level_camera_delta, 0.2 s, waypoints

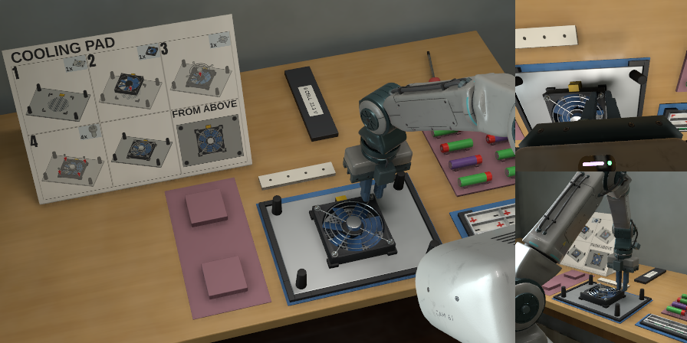R 203 1133 890, 0 100 1, 96 0 28, 15. Base. Camera 1181, -1 77 64, 100 1 0

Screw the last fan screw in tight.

R500500500499488499500 B501500500
